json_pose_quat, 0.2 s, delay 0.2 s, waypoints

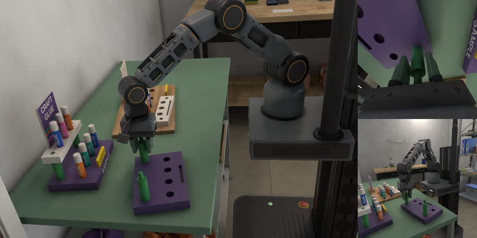R 501 296 86, 0 0 -100, 100 3 0, 34. Base. Camera 197 1151 678, 18 -85 -49, -98 -15 -10
{"arm": {"position": [0.501, 0.296, 0.086], "rotation": [0.001, -0.697, -0.717, -0.002], "gripper": 0.034}, "base": [0.000, 0.000, 0.000]}

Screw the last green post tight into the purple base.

{"arm": {"rotation": [0.001, -0.499, -0.867, -0.001]}, "base": [0.000, 0.000, -0.001]}
